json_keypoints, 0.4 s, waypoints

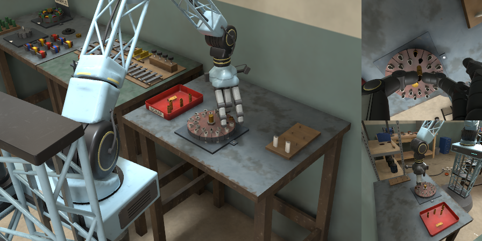R 741 36 921, -5 -6 -100, -67 -74 8, 4, tips 0 -18 158, 30 95 175, 0 9 160, -30 95 176. Camera -485 -715 1814, 66 52 -54, 58 -81 -7
{"arm": {"points": [747.5, 42.8, 1040.5, 749.2, 44.6, 919.9, 733.0, 26.7, 921.9], "thumb": [0.0, -18.5, 158.1], "index": [30.3, 95.3, 175.5], "middle": [0.0, 9.1, 159.6], "ring": [-30.3, 95.2, 176.3]}}

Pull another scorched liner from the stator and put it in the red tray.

{"arm": {"points": [759.2, 197.1, 1046.6, 759.4, 197.2, 926.2, 742.9, 186.1, 927.8], "thumb": [0.0, 5.3, 141.7], "index": [30.3, 94.7, 175.7], "middle": [0.0, -23.6, 132.7], "ring": [-30.3, 95.6, 175.9]}}
